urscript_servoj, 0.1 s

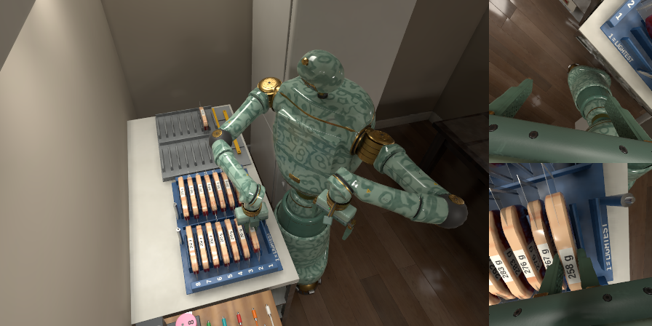R joints 83 2 -83 78 -142 114 -23, 467 44 104, 0 0 -100, -86 51 0, 22. L joints 112 68 -90 131 145 -120 105, 343 276 245, 0 0 -100, 0 -100 0, 110. Torso joints 370. Base. Camera 940 475 1131, -49 -48 -72, -70 71 0
servoj([1.4405, 0.0411, -1.4532, 1.3526, -2.4715, 1.9878, -0.3978]) # right
rq_move(205) # right
servoj([1.9528, 1.1840, -1.5777, 2.2881, 2.5366, -2.0913, 1.8316]) # left
rq_move(0) # left
set_torso([0.370])
set_base([0.000, 0.000, 0.0000])

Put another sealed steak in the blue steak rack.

servoj([1.3908, 0.0369, -1.4724, 1.3315, -2.4891, 1.9349, -0.3842]) # right
rq_move(216) # right
servoj([1.9533, 1.1845, -1.5776, 2.2892, 2.5370, -2.0913, 1.8322]) # left
set_base([0.000, 0.000, 0.0003])
